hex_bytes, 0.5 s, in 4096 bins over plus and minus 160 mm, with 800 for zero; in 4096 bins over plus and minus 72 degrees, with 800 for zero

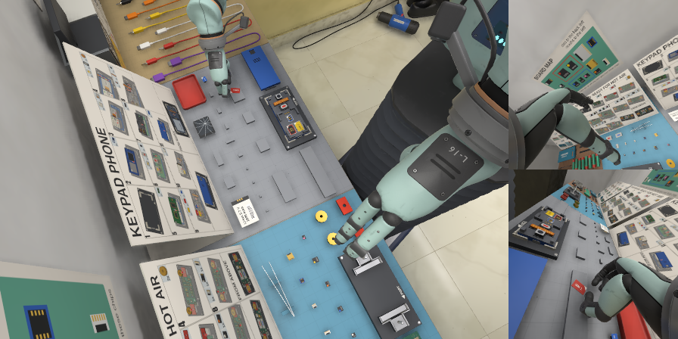R -77 782 509, 17 98 -1, -6 0 -100, 7, tips 14 26 91, 15 53 92, 5 36 62. L 119 336 84, 0 100 0, 71 0 70, 81, tips 13 10 103, 18 -89 104, 3 -90 105. Base. Camera 799, -1 94 34, 100 1 0

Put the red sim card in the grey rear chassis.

84D803898800800800EAC800800800800800800800800800800800800800800800000800800800800800800800800800800800800
